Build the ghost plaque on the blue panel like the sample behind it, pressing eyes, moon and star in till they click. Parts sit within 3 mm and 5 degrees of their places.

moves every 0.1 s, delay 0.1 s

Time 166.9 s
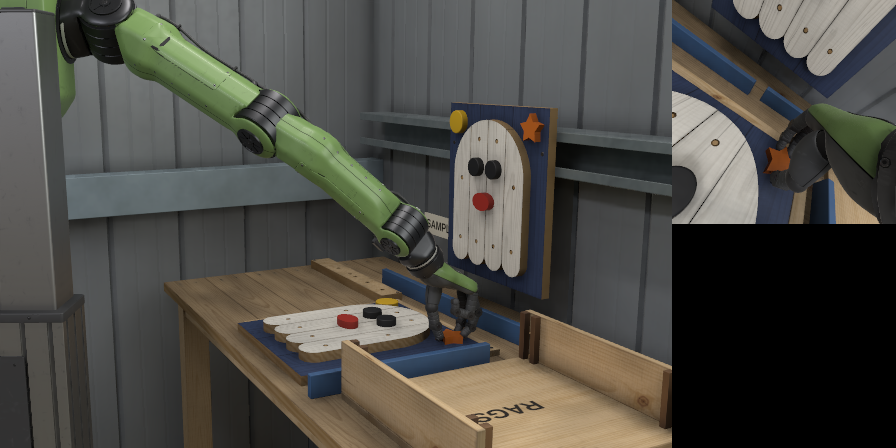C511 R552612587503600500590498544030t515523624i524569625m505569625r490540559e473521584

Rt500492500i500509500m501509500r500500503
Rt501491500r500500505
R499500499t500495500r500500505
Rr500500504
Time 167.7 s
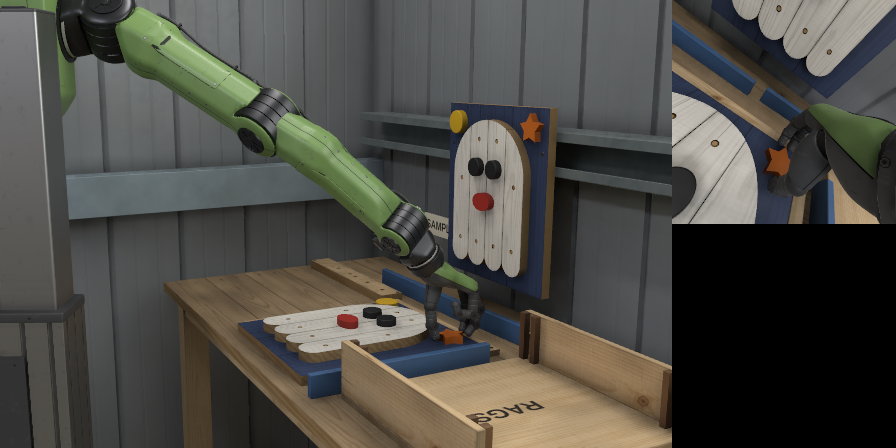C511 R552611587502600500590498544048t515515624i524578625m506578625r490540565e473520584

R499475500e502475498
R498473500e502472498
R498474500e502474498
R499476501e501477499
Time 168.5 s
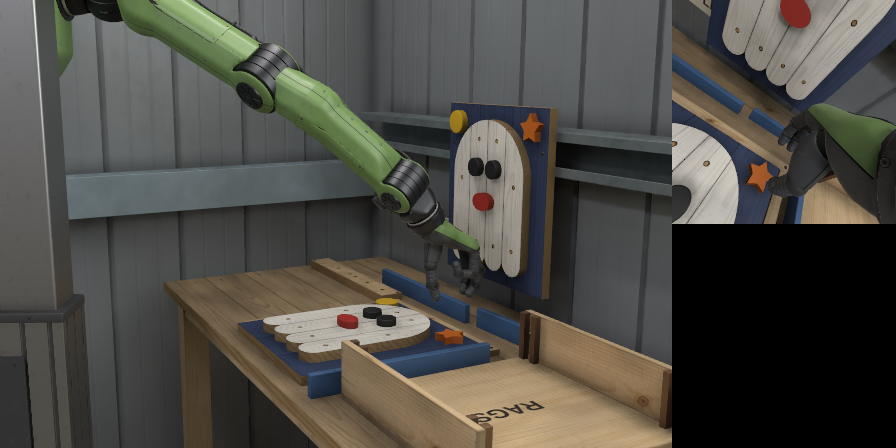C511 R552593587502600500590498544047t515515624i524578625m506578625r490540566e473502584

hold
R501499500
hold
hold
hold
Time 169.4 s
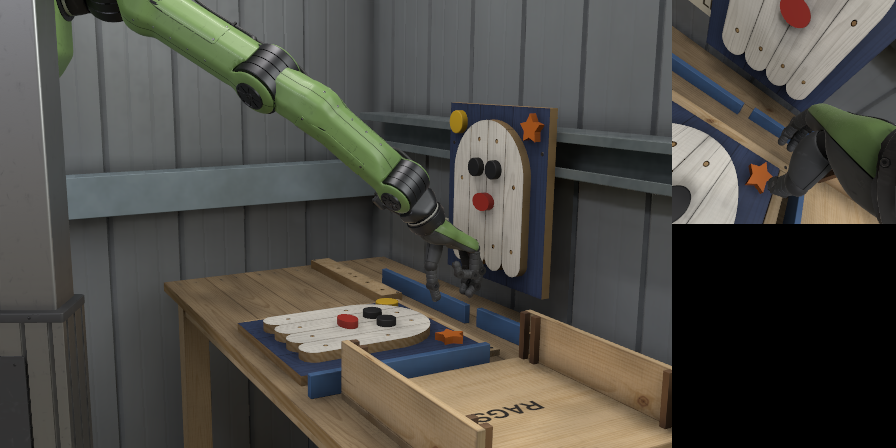C511 R552594587502600500590498544047t515515624i524578625m506578625r490540566e473502584

hold
hold
hold
hold
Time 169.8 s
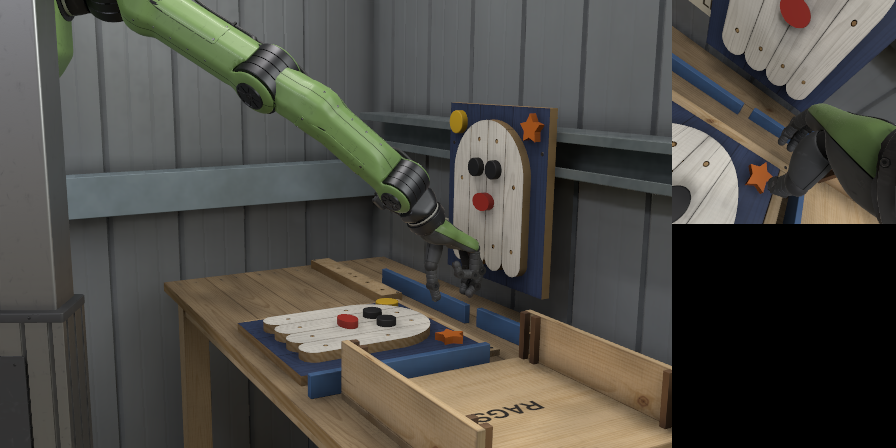C511 R552594587502600500590498544047t515515624i524578625m506578625r490540566e473502584

done
